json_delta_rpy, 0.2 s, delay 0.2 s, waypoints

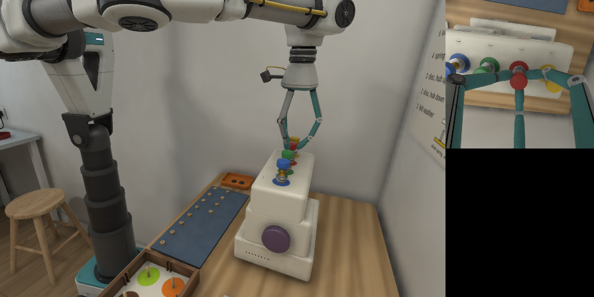R 667 -60 284, 0 0 -100, 56 83 0, 21, tips 0 -18 199, 14 8 199, -15 8 199. Base. Camera 615 -671 500, -20 91 -36, 98 22 1

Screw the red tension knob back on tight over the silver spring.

{"arm": {"position": {"x": -0.4, "y": -0.7, "z": -0.3}, "rotation": {"roll": 0.2, "pitch": 0.0, "yaw": 35.3}, "grip": 0.15, "thumb": {"thumb_x": 0.0, "thumb_y": -2.9, "thumb_z": 0.1}, "index": {"index_x": 1.8, "index_y": 1.1, "index_z": 0.4}, "middle": {"middle_x": -1.2, "middle_y": 1.2, "middle_z": 0.0}}, "base": {"forward": 0.1, "left": -1.0, "turn_left": 0.0}}
